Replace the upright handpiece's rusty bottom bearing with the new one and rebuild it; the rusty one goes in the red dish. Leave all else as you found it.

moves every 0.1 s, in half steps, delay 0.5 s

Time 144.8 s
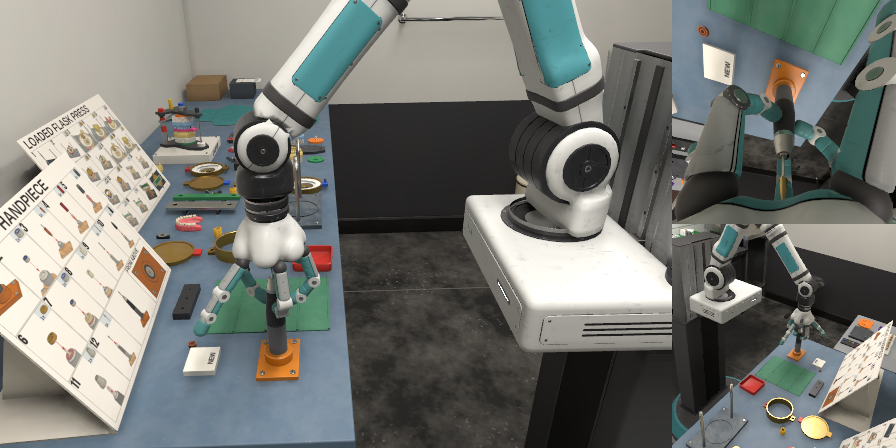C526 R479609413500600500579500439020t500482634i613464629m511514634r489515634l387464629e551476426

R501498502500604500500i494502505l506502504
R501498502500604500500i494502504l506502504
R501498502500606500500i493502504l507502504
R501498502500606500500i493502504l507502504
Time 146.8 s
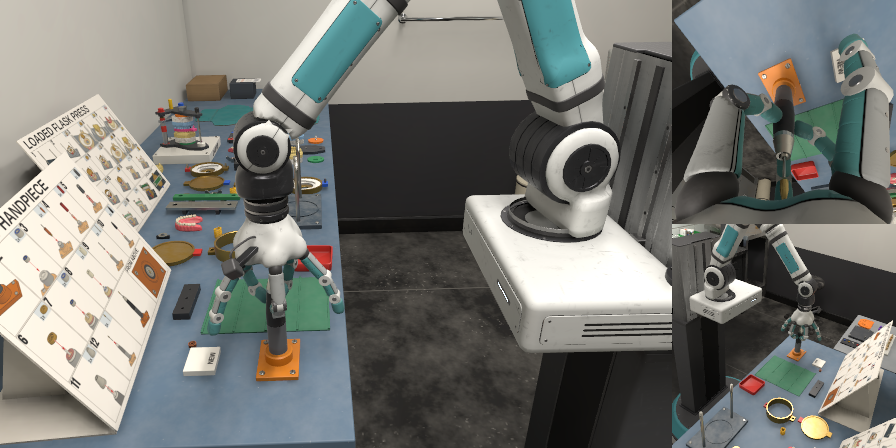C526 R479609413500600500484500599020t500483632i590471645m511514633r489515633l410471644e551476426

R504498502500598500500
R503498501500562500500
R503498501502524499500
Rt500511492i499500500m492491492r507491493l501500501
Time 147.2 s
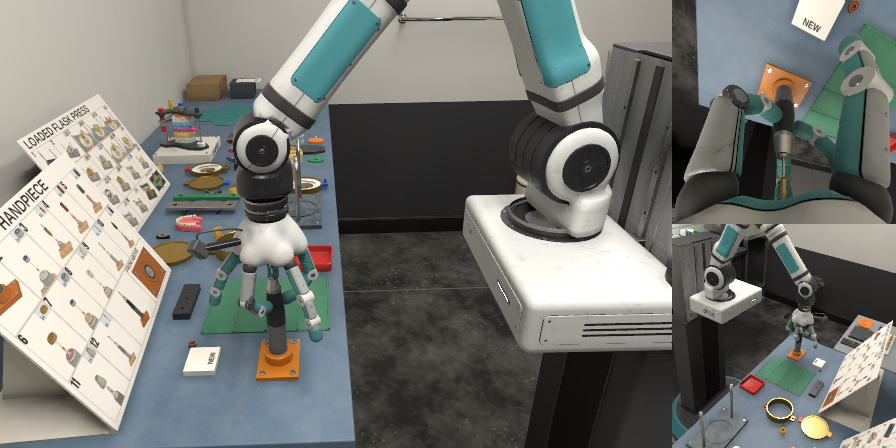C526 R479609414500600500558500581020t500483632i590471645m511514633r489515633l410471644e551476426

Rt500509493m493492493r506492494
Rt500507495m495494494r505494495
R503498501500496500500t500503498i501500500m498498498r502498498
R503498501500488500500t500499500m500501500r500501500l499500499
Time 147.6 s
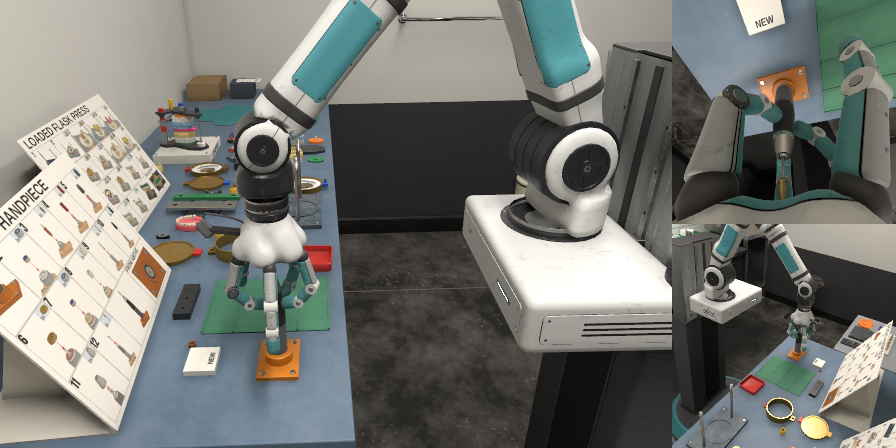C526 R479609414500600500593500537020t500483632i590471645m511514633r489515633l410471644e551476426

R501498502498454501500l499500499
R502498503498416501500t500499500m501501500r499501500
R502498503500398500500t500499500m501501500r499501500
R501498502500394500500t500497500i501500499m502503500r498503500l498499499
R503498501500394500500t500496500m502503500
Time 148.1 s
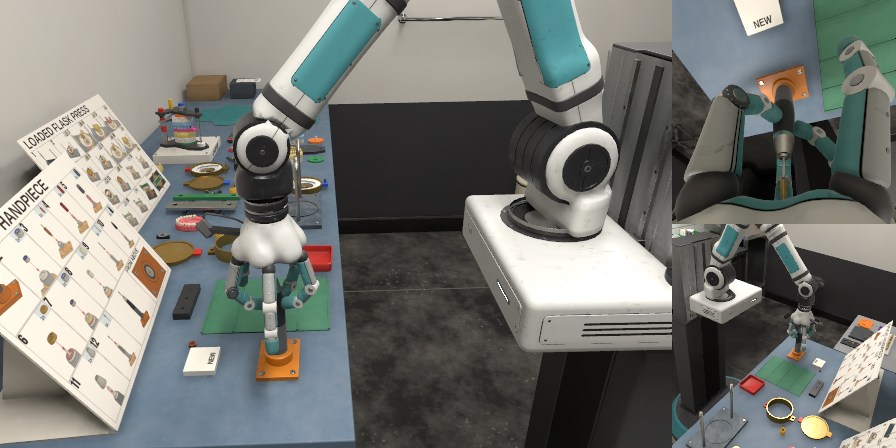C526 R479609414500600500593500538020t500482632i589471645m511515633r489515633l411471645e551476426

R502498503500394500500i504499498l496499498
R502498503500394500500i511496493l488496493
R501498502498394501500i513496492l485495491
R501498502498394501500i513496492l487496492
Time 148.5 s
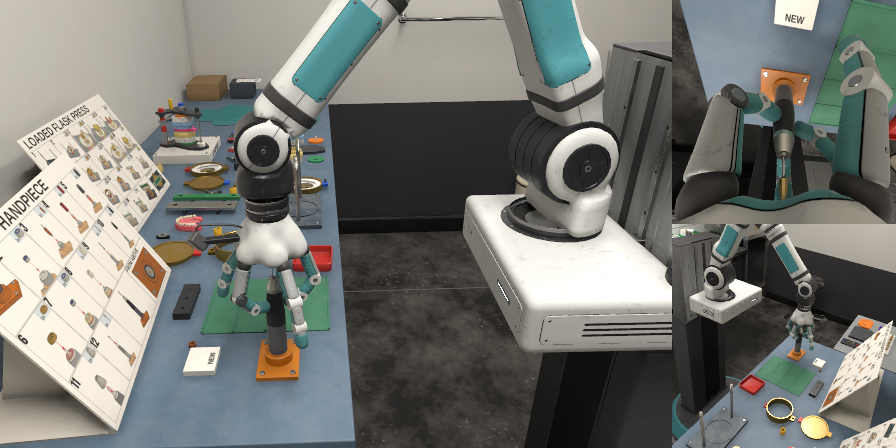C526 R479609414500600500562500578024t500481633i590471645m512516633r488516633l410471644e551476426

R502498503500394500500i510497493l490497493
R504498502500394500500i508497493l492497494
R503498501500394500500i507498494
R501498502500394500500
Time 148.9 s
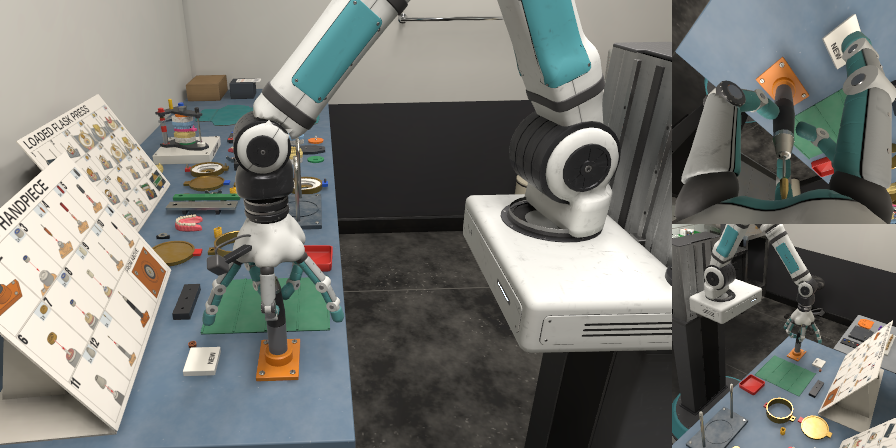C526 R479609414500600500489500599030t500477633i594470643m513519633r486518633l406470642e551476426

R501500502500394500500t500501500l498499498
R502500503500394500500
R504498502500394500500
R503498501500394500500l499500499
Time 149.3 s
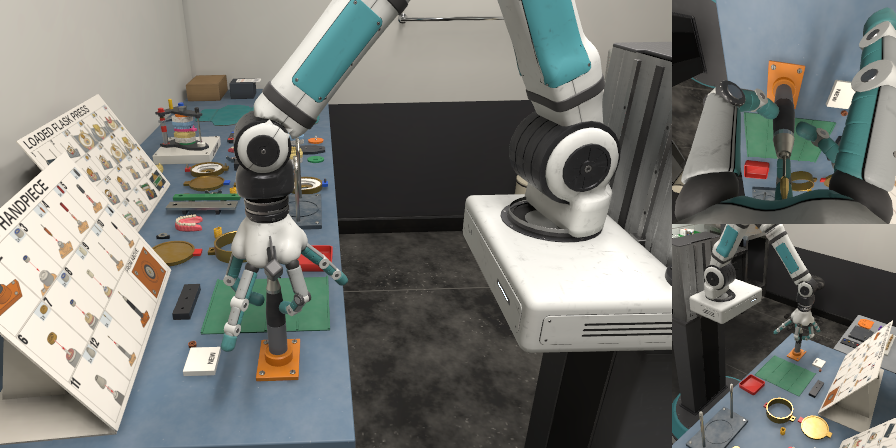C526 R479609414500600500422500562031t500477633i607465634m514519633r486518633l390465632e551476426

R501498502500394500500
R501498502500394500500
R502498503500394500500
R504498502500394500500
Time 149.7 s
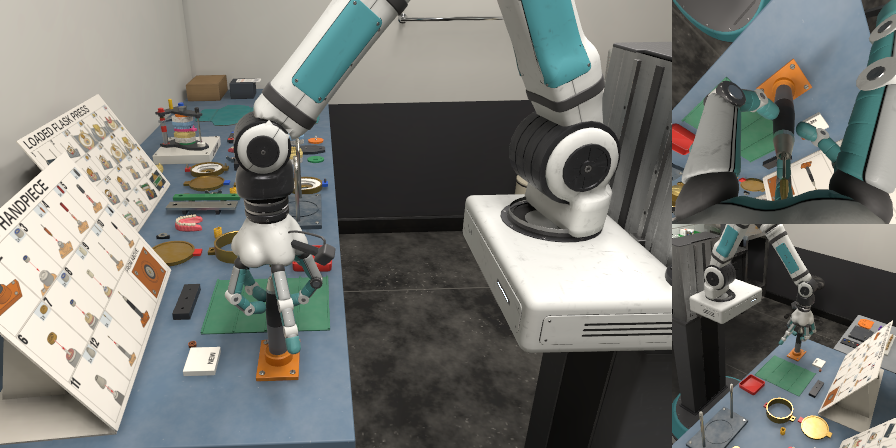C526 R479610414500600500401500489030t500477633i613464629m514519633r486518633l388463630e551476426

R503498501500394500500
R501498502500394500500
R501498502500394500500
R502498503500394500500
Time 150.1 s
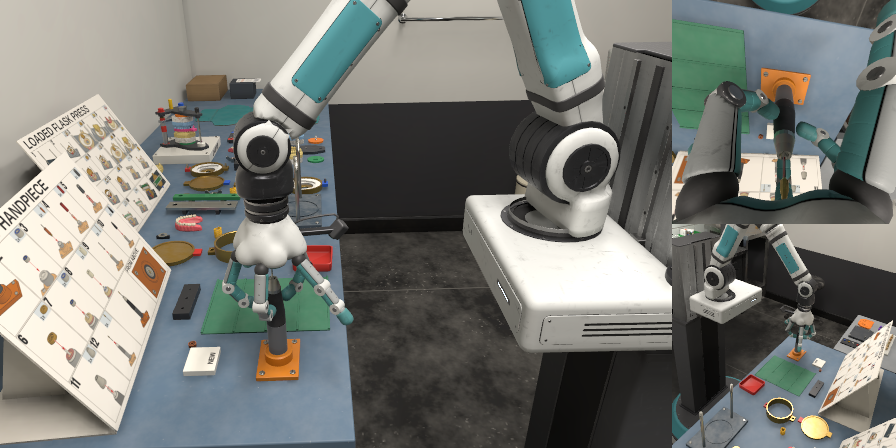C526 R479609414500600500437500422030t500478633i613464629m514519633r486518633l387463629e551476426

R504498502500394500500
R504498502500394500500
R501498502498424501500
R501498502498468501500
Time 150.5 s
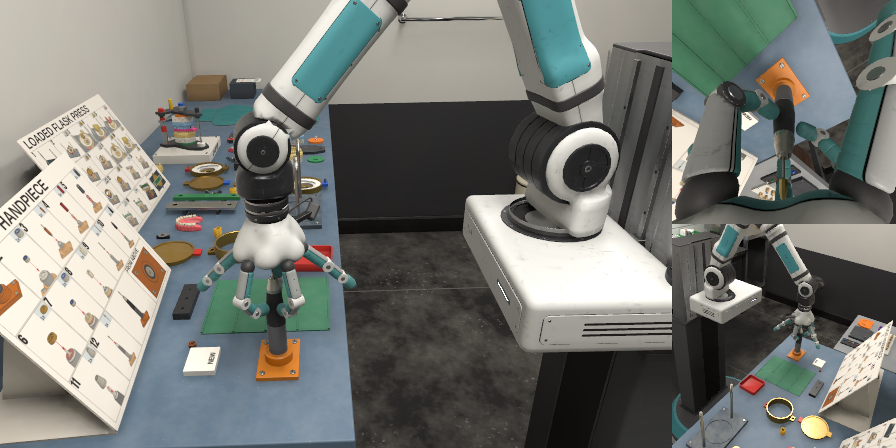C526 R479609413500600500510500401030t500478633i613464629m514519633r486518633l387463629e551476426

R502498503500494500500
hold
Rt500501500m499499499r501499499
R503498501500502500500t500504500m497496499r503496499
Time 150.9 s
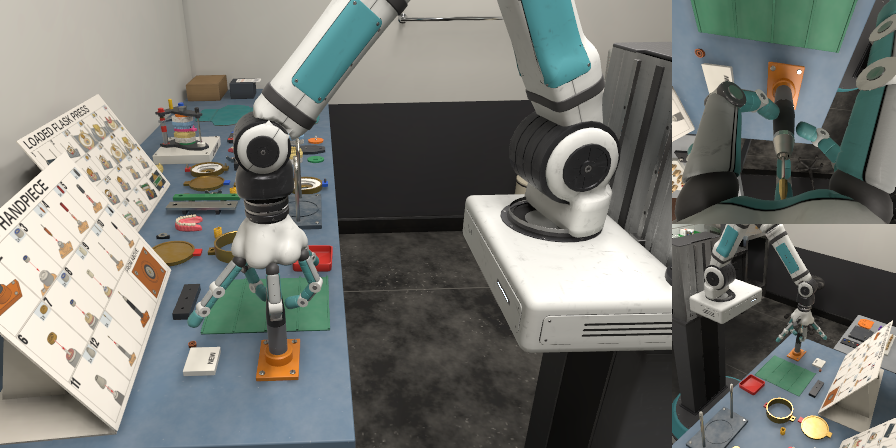C526 R479609414500600500578500437030t500478633i613464629m514519633r486518633l387463629e551476426

R503498501500506500500t500505500m497495500r504496500
R501498502500534500500t500505500m497496500r503496500
R501498502500572500500t500500499m499498500r503496500
R502498503500576500500t500502498m498498498r501498498
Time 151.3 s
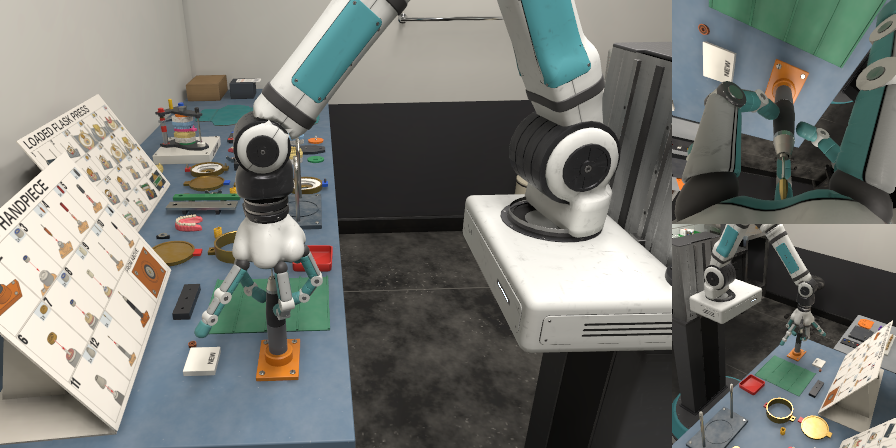C526 R479609414500600500586500449030t500478633i613464629m514519633r486518633l387463629e551476426

R502500503498554501500t500509493i496501503m494492493r505492493l504501503
R502500503498538501500t500517487i494501505m490487488r508487488l506502505
R501498502500534500500t500519485i494502505m489485486r510484485l506502505
R501498502500534500500i494502505l506502505
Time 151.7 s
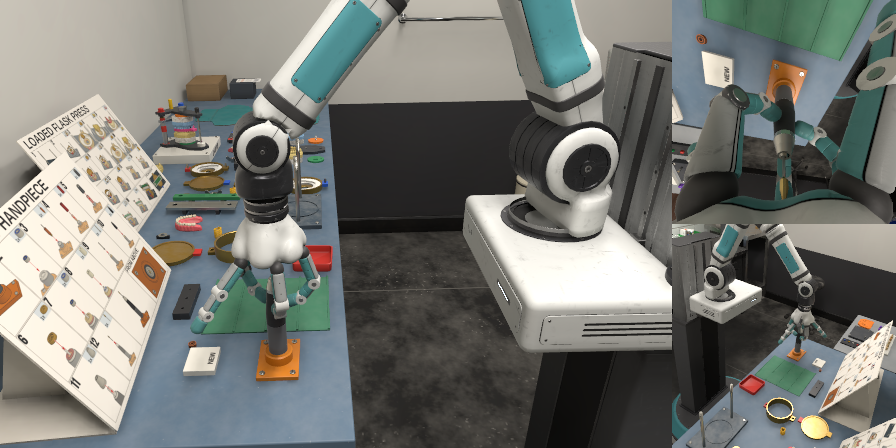C526 R479609414500600500576500435022t500482633i613464629m512515633r489515633l387463629e551476426

R503498501500534500500i494502505m488485486r510483485l506502505
R504498502500554500500i494502505l506502505
R501498502500580500500i494502504l506502504
R501498502500578500500i494502504l506502504
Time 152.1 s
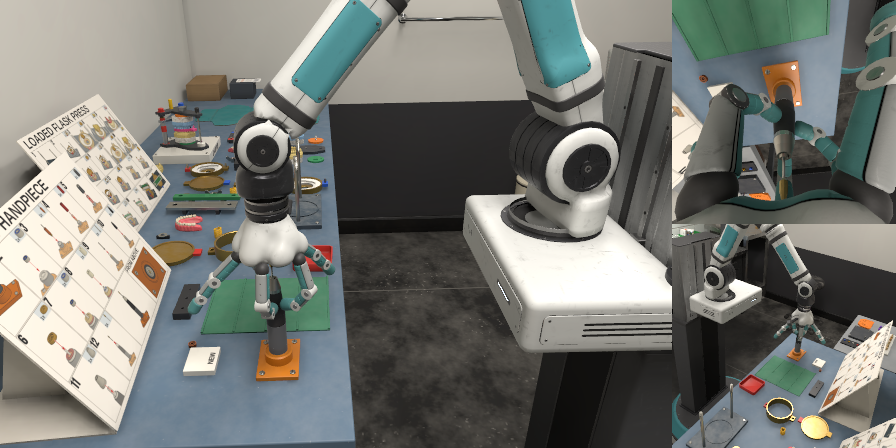C526 R479610414500600500544500410021t500482632i609465632m511515633r490516633l391465632e551476426

R501498502500556500500i493502504l507502504
R501498502500540500500i493502504r510483484l507502504
R501498502500534500500
R501498502500532500500i495502503l506502503
